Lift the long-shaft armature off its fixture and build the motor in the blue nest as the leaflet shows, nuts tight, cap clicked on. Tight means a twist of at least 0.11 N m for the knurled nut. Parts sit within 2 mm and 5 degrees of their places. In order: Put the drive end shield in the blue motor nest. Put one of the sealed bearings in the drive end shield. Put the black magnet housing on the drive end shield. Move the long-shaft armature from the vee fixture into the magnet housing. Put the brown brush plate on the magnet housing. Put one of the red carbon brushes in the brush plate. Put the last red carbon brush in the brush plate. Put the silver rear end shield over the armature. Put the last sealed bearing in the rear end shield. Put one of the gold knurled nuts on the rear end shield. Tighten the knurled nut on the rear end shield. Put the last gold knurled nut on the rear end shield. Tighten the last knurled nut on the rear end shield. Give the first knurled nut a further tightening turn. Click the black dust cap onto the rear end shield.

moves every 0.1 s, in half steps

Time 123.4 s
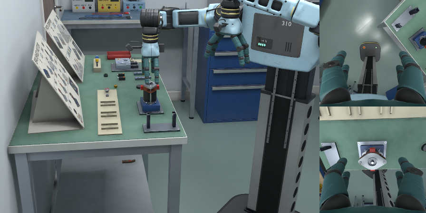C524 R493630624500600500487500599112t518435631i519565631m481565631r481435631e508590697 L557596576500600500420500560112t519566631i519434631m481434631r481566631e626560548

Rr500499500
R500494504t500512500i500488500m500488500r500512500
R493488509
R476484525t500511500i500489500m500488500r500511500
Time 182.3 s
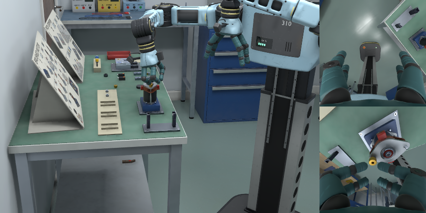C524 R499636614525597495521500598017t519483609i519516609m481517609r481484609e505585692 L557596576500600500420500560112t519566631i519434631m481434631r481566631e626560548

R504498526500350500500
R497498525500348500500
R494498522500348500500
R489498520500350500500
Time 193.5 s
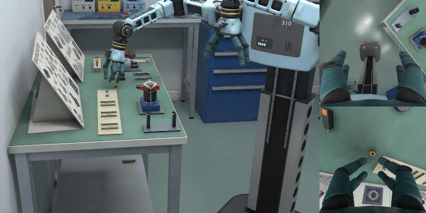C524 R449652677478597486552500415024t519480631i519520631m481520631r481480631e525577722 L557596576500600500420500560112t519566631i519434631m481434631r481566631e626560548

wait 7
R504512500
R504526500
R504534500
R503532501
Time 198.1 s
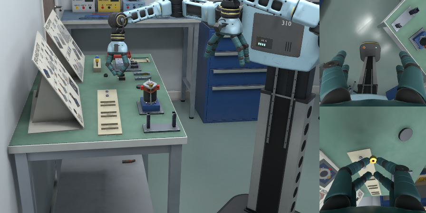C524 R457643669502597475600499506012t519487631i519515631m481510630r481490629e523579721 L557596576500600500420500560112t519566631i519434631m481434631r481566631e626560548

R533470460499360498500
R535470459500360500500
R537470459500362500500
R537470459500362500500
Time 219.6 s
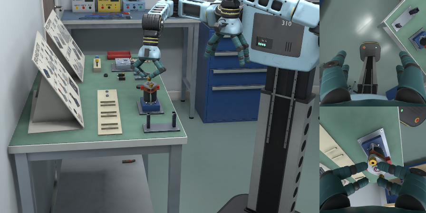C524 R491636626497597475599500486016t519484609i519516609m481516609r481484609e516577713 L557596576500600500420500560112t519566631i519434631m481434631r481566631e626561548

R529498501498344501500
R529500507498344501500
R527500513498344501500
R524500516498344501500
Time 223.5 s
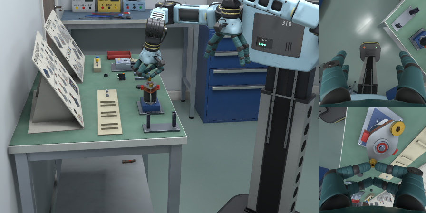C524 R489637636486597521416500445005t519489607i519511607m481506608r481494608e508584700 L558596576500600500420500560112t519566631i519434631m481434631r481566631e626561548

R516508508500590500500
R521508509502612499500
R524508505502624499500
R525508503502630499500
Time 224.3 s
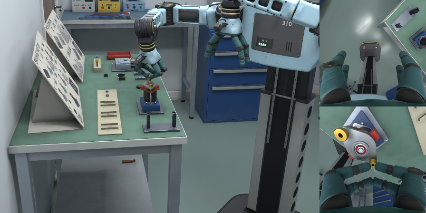C524 R495637636515597520420500560005t519490607i519511607m481506608r481494608e508585699 L558596576500600500420500560112t519566631i519434631m481434631r481566631e626561548

R519506483504634498500
R516506481501634497500
R511508480501634497500
R509508479499634498500
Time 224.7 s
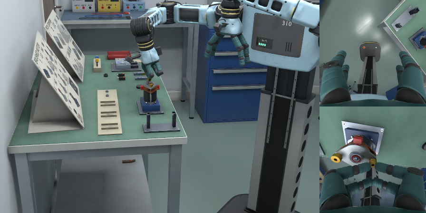C524 R497637633524597505479500598005t519489607i519511607m481506608r481494608e509583702 L557596576500600500420500560112t519566631i519434631m481434631r481566631e626561548

R504506479501634497500
R500506478499634498500
R495506478498634496500
R492506480498634496500
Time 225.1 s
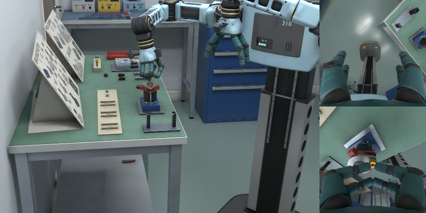C524 R497637629522597488547500588005t519489607i519511607m481506608r481494608e512581707 L557596576500600500420500560112t519566631i519434631m481434631r481566631e626561548

R489506483498634496500
R486506486498634496500
R485508489497634499500e515494522 Le496500502
R482508492497634499500
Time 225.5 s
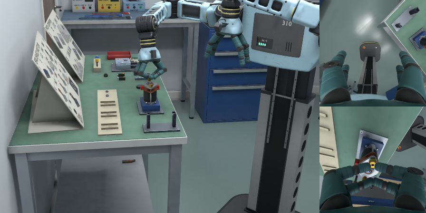C524 R494637627509597477593500536005t519489607i519511607m481506608r481494608e515579711 L558596576500600500420500560112t519566631i519434631m481434631r481566631e626561548

R481508497497634499500
R481508501497634499500
R480508504497634499500
R482508508498634501500
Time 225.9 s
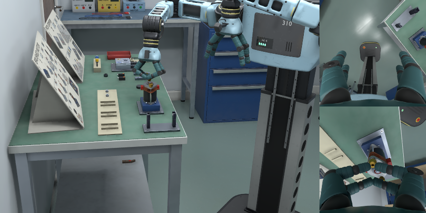C524 R490637627491597477594500466005t518489607i519511607m481506608r481494608e516578713 L558596576500600500420500560112t519566631i519434631m481434631r481566631e626561548

R486508512498634501500
R488508514496624502500
R493506514496608502500
R496506510496580502500
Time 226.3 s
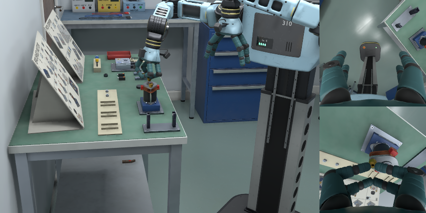C524 R487637629479597487553500415005t518489607i519511607m481506608r481494608e515579711 L558596576500600500420500560112t519566631i519434631m481434631r481566631e626561548

R499508507499548503500
hold
hold
hold
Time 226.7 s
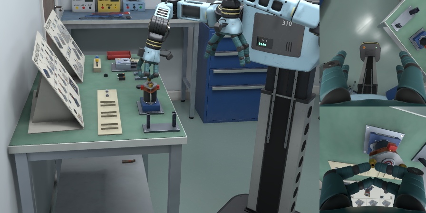C524 R487637630476597491535500406005t518489607i519511607m481506608r481494608e514580710 L558596576500600500420500560112t519566631i519434631m481434631r481566631e626561548

R502508499
hold
R502506499t500501500i500499500m500499499r500501499
R502504499t500501500i500501500m500499500r500499500
R502500499t500498500i500502500m500502500r500498500
R502494499t500495500i500504500m500504500r500496500
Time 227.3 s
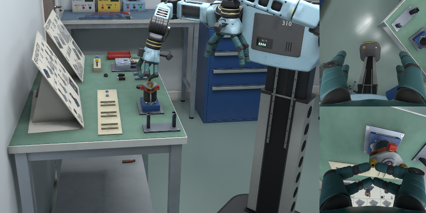C524 R487637630476597491534500406007t518489606i519512606m481507608r481492608e514580710 L557596576500600500420500560112t519566631i519434631m481434631r481566631e626561548

R503490497500488500500i500505501m500505500r500496500
R506488493500464500500i500504501
R509490490500430500500t500499501i500501501m500506500r500494500
R514492488498394501500t500499502i500500502m500506501
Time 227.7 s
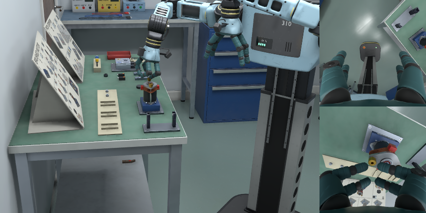C524 R487636628479597486554500416015t518484607i519516607m481513608r481487608e514579711 L557596576500600500420500560112t519566631i519434631m481434631r481566631e626561548

R518496486498370501500i500500502r500495501
R523498486498356501500
R524498490498348501500i500501501
R527496493498346501500
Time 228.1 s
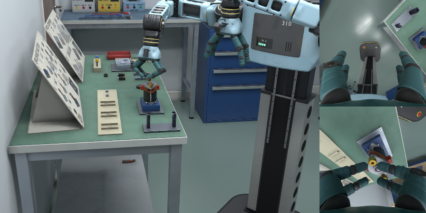C524 R491636626494597475597500476016t518484609i519516609m481516609r481484609e516577713 L557596576500600500420500560112t519566631i519434631m481434631r481566631e626561548

R528496499498344501500
R528498504498346501500
R526498511498344501500
R526498515500344500500
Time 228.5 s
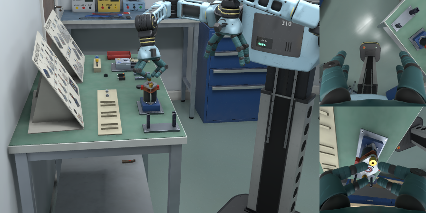C524 R495636627514597479583500555017t518484609i519516609m481516609r481483609e515579711 L557596576500600500420500560112t519566631i519434631m481434631r481566631e626561548

R523498519500344500500
R517498521500346500500
R513498525499346498500
R506498526499346498500
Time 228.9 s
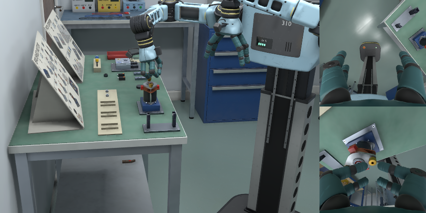C524 R497636631526597496516500599017t518484609i519516609m481516609r481483609e511582705 L557596576500600500420500560112t519566631i519434631m481434631r481566631e626561548

R503498527500344500500e479512459 Le498502501
R497500525500344500500
R492498523500344500500
R487498521502346499500
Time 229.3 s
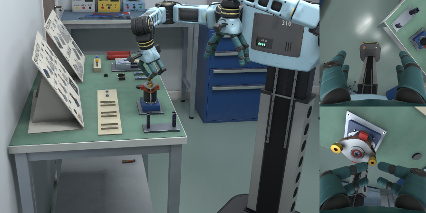C524 R496636635520597516438500578017t518484609i519516609m481516609r481483609e508583700 L557596576500600500420500560112t519566631i519434631m481434631r481566631e626561548

R483498518500346500500
R479498513501346502500
R477498507501346502500
R478500500501346502500
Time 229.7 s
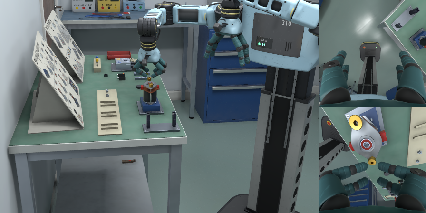C524 R492636637502597525400500507017t518484609i519516609m481516609r481483609e508584698 L557596576500600500420500560112t519566631i519434631m481434631r481566631e626561548

R481502495503356501500
R484506493503376501500
R490506496502410499500
R495504498500446500500
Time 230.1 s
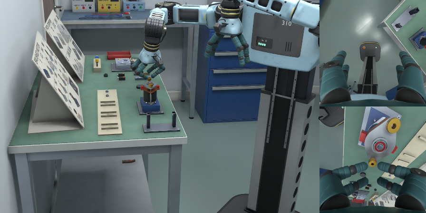C524 R489637636486596522415500447017t518484609i519516609m481516609r481483609e508584700 L557596576500600500420500560112t519566631i519434631m481434631r481566631e626561548

hold
hold
hold
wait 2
Rt500505500i500495500m500495500r500505500
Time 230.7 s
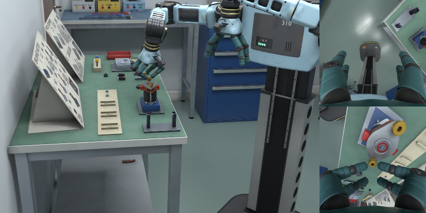C524 R489637636485597521419500441017t518484609i519516609m481516609r481483609e509584700 L557596576500600500420500560112t519566631i519434631m481434631r481566631e626561548

hold
Ri500495500m500495500r500505500
Rt500499500i500499500m500495500r500505500
Rt500499500m500495500r500505500
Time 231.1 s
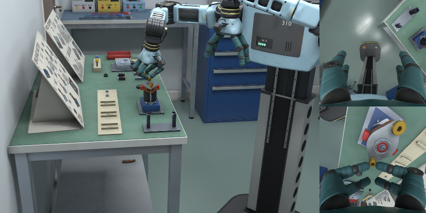C524 R489637636485597521419500441009t518487609i519513610m481511609r481489609e509584700 L557596576500600500420500560112t519566631i519434631m481434631r481566631e626561548

Ri500501500m500495500r500505500
Rm500495500r500505500
Rt500502499i500497498m500498498r500502498
Rt500503498i500494497m500498497r500503497
Rm500497497
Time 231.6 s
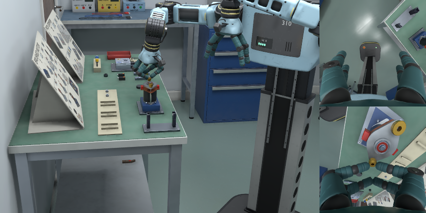C524 R489637636485597521419500441007t518488608i519511608m481507608r481493608e509584700 L557596576500600500420500560112t519566631i519434631m481434631r481566631e626561548

R504500498t500502499
R504504500
R505506502500512500500
R508508503500532500500
R511508506502560499500
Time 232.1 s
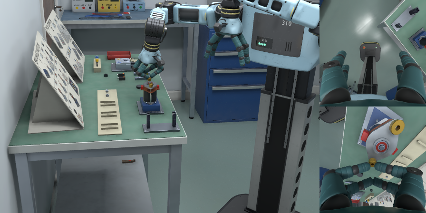C524 R489637636486597521416500446006t518488607i519511608m481506608r481494608e509584700 L558596576500600500420500560112t519566631i519434631m481434631r481566631e626561548

R516508508502590499500i500497499
R520508507502612499500
R523508503503624501500
R526508500503630501500t500501501
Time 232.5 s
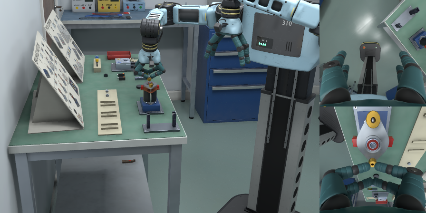C524 R492637637499597525400500494006t518488607i519511607m481506608r481494608e508585698 L558596576500600500420500560112t519566631i519434631m481434631r481566631e626561548

R524506496503632501500
R525506492502634499500
R521506489502634499500
R520508485501634497500
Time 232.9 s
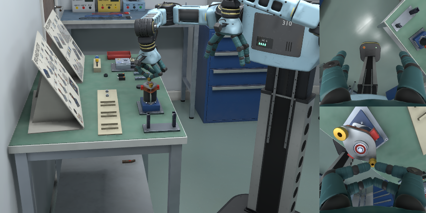C524 R495637636515597520420500560006t518489607i519511608m481506608r481494608e508585699 L558596576500600500420500560112t519566631i519434631m481434631r481566631e626561548

R517506482501634497500
R513506479501634497500
R509506479501634497500
R504508479501634497500
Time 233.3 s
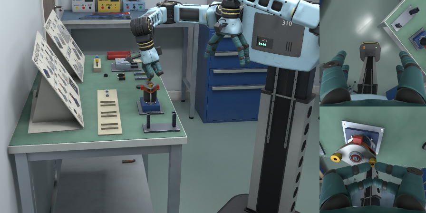C524 R497637633524597505479500598006t518489607i519511608m481506608r481494608e510583702 L558596576500600500420500560112t519566631i519434631m481434631r481566631e626561548

R502506478501634497500
R497506477501636497500
R493506479498636496500
R488506481498634496500
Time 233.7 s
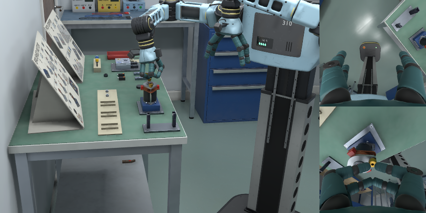C524 R497637629522597488548500588006t518489607i519511608m481506608r481494608e512581707 L558596576500600500420500560112t519566631i519434631m481434631r481566631e626561548

R485506485498634496500e518488527
R484508487499634498500e517494525 Le503494501
R481508491499634498500
R481506495497634499500
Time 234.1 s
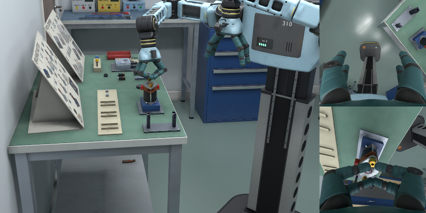C524 R494637626508597477594500535006t518489607i519511608m481506608r481494608e515579711 L558596576500600500420500560112t519566631i519434631m481434631r481566631e626561549

R480506499497634499500
R479506502497634499500
R479508507497634499500
R480508510496634500500
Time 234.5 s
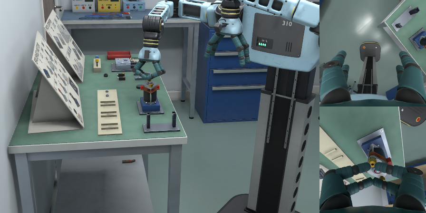C524 R490637626491597477594500465006t518489607i519511608m481506608r481494608e516578713 L558596576500600500420500560112t519566631i519434631m481434631r481566631e626560548

R485508515496634502500
R487508516498624501500
R492508516498606501500
R495506513499578503500
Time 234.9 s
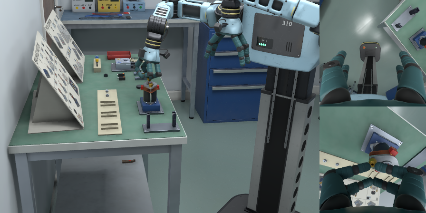C524 R487637629479597487552500415006t518489607i519511607m481506608r481494608e515579711 L558596576500600500420500560112t519566631i519434631m481434631r481566631e626560548

R499506509499548503500
hold
hold
hold
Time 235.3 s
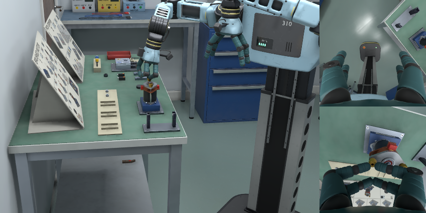C524 R487637630476597491534500406006t518489607i519511608m481506608r481494608e514580710 L558596576500600500420500560112t519566631i519434631m481434631r481566631e626560548

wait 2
R503504501i500499500m500499499r500501499
R503502501t500501500i500501500m500499500r500499500
R503496501t500498500i500502500m500502500r500498500
R503492501500496500500t500495500i500504500m500505500r500496500
R505490496500474500500i500504500r500496500
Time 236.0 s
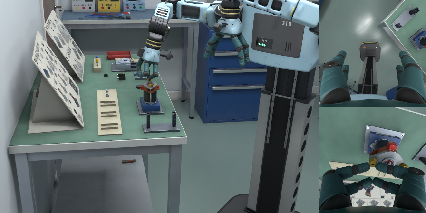C524 R487637630476597491534500406009t518487607i519513607m481508608r481491608e514579710 L557596576500600500420500560112t519566631i519434631m481434631r481566631e626560548

R507490491500448500500t500498500
R512492486500410500500t500499501i500501501m500506501r500494501
R515494485498380501500i500501501
R520496485498360501500t500499501
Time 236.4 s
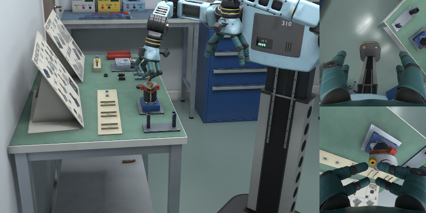C524 R488636628481597483567500426015t518484608i519516608m481514609r481486609e515578712 L557596576500600500420500560112t519566631i519434631m481434631r481566631e626560548

R523498488498352501500t500499501i500501501m500503500r500498500
R525498492498348501500
R526498496498346501500m500501500r500499500
R529498501498344501500
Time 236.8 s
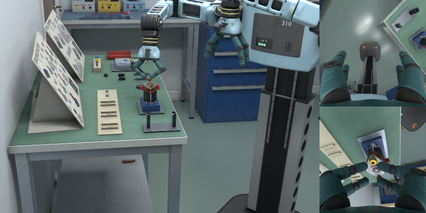C524 R491636626499597475600499496017t518483609i519516609m481516609r481484609e516577713 L557596576500600500420500560112t519566631i519434631m481434631r481566631e626560548

R529498507498344501500
R527498513498344501500
R524498516498344501500
R519498520500346500500
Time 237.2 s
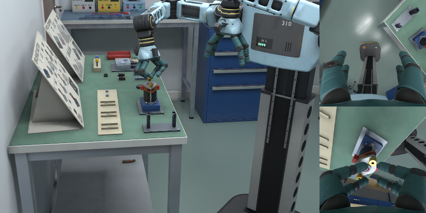C524 R496636628518597482570500571017t518483609i519516609m481516609r481483609e514580709 L557596576500600500420500560112t519566631i519434631m481434631r481566631e626560548

R515498522500346500500
R510498524500346500500e474520457
R506498526500344500500e476516458
R500498526500344500500e478510462
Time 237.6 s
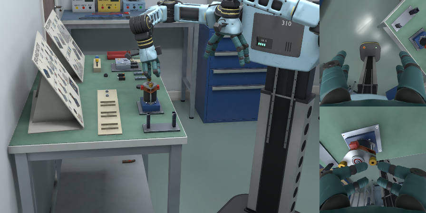C524 R497636632525597501495500600017t518483609i519516609m481516609r481483609e510583703 L557596576500600500420500560112t519566631i519434631m481434631r481566631e626560548

R495498526502344499500
R488498522502346499500
R484498519502346499500
R482498514502346499500
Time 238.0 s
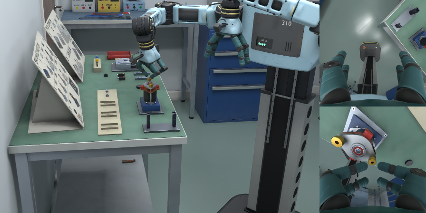C524 R495636636517597520423500564017t518483609i519516609m481516609r481483609e508584699 L557596576500600500420500560112t519566631i519434631m481434631r481566631e626560548

R480498510500344500500
R478500505500344500500
R478502498501348502500
R481504495501368502500
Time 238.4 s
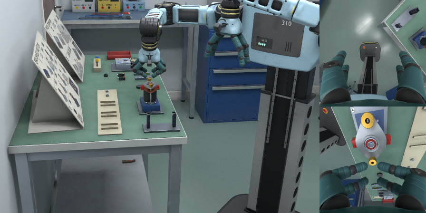C524 R491636637497597525401500486017t518483609i519516609m481516609r481483609e508584698 L557596576500600500420500560112t519566631i519434631m481434631r481566631e626560548

R487506495501392502500
R491504495500430500500
R497502497500462500500
R501500497500484500500
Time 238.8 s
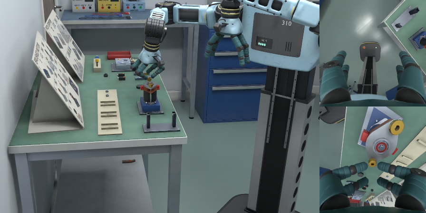C524 R489637636485597521418500443017t518483609i519516609m481516609r481483609e509584700 L557596576500600500420500560112t519566631i519434631m481434631r481566631e626560548

hold
hold
R503498501
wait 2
Rt500505500i500495500m500495500r500505500
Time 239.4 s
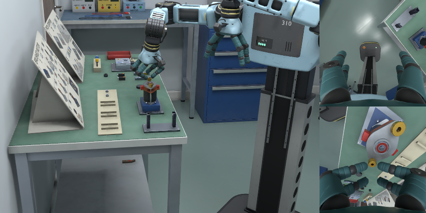C524 R489637636485597521419500441017t518483609i519516609m481516609r481483609e509584700 L557596576500600500420500560112t519566631i519434631m481434631r481566631e626560548

hold
Rt500505500i500495500m500495500r500505500
Rt500499500i500495500m500495500r500505500
Rt500499500i500501500m500495500r500505500
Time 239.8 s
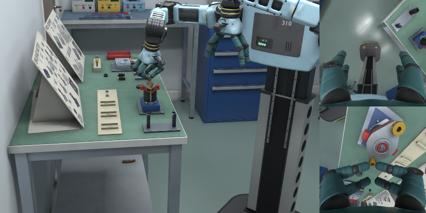C524 R489637636485597521419500441008t518487609i519512609m481511609r481489609e509584700 L558596576500600500420500560112t519566631i519434631m481434631r481566631e626560548

Ri500501500m500495500r500505500
Rm500495500r500505500
Rt500502499i500496498m500498499r500502498
Rt500503498i500495497m500498497r500503497
Rt500503498i500494497m500497497
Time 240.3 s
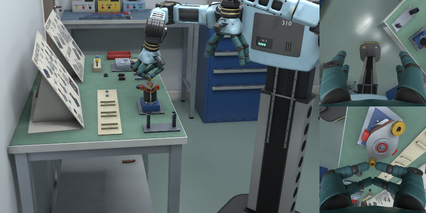C524 R489637636485597521419500441007t518488608i519511608m481507608r481493608e509584700 L557596576500600500420500560112t519566631i519434631m481434631r481566631e626560548

R504500500i500496498
R504504500
R505506502500510500500i500497499
R509508505500530500500t500502500
R512508508502560499500
